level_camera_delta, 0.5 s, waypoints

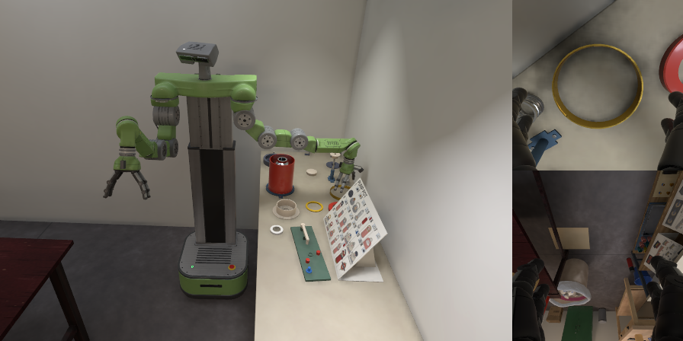R -476 711 1048, -2 91 -41, 100 2 -1, 126, tips 18 -74 147, 18 74 147, -18 74 147, -18 -74 147. L 544 1017 1650, 0 100 0, -59 0 -81, 126, tips 18 90 137, 18 -89 137, -18 -90 137, -18 89 137. Base. Camera 1086, 1 49 87, 100 -2 0

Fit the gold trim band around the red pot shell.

R500517500500500500500i500500500m500500500r500500500 L500517499500500500500t500500500m500500500r500500501 B500500500
